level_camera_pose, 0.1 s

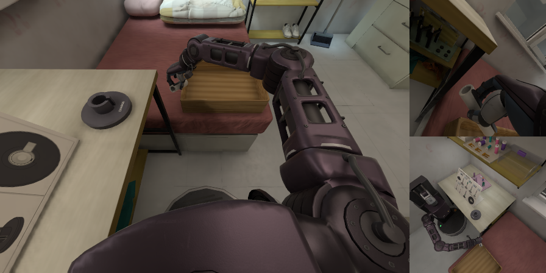R -120 403 481, -6 100 3, -93 -6 35, 21, tips 13 22 104, 19 55 105, 5 57 105, -9 35 47, -18 35 43. Base. Camera 1063, 0 87 50, 100 0 0
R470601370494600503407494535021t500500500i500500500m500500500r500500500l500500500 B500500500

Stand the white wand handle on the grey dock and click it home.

R472589366487599493414492551006t502527490i498485495m500486494
